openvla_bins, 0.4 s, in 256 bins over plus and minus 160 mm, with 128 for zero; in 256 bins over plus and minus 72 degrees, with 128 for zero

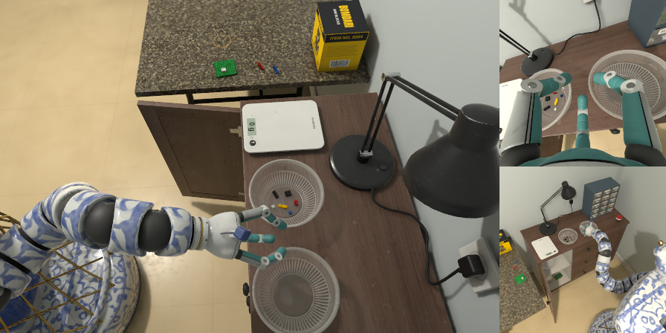R 52 144 664, 90 15 41, -26 94 22, 39, tips 0 -28 147, 24 14 147, -24 14 146. Camera 1148, -3 -49 -87

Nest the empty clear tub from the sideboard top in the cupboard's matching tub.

136 141 153 129 128 127 72 128 128 128 128 128 128 128 128 128
